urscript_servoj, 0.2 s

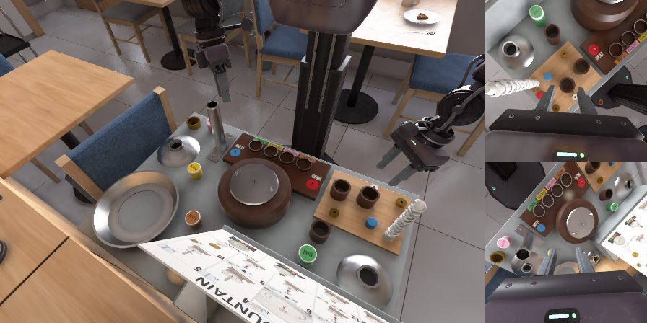R joints 131 45 -130 135 -50 5 -145, 389 -113 1063, 18 23 -95, 61 73 30, 39. L joints 72 99 -104 129 -44 -8 -117, 327 318 921, 24 -26 -94, -74 -67 0, 44. Torso joints 810. Base. Camera 802 230 1455, -49 -37 -79, -52 85 -8
servoj([2.2933, 0.7915, -2.2765, 2.3511, -0.8649, 0.0792, -2.5382]) # right
rq_move(166) # right
servoj([1.2512, 1.7362, -1.8067, 2.2524, -0.7596, -0.1461, -2.0407]) # left
rq_move(152) # left
set_torso([0.810])
set_base([0.000, 0.000, 0.0000])

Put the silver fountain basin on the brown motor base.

servoj([2.0349, 1.0244, -2.2188, 2.3319, -0.8964, -0.1967, -2.6191]) # right
rq_move(204) # right
servoj([1.2167, 1.7520, -2.0113, 2.2204, -0.5462, -0.1953, -2.1895]) # left
rq_move(179) # left
set_base([0.000, 0.000, 0.0002])
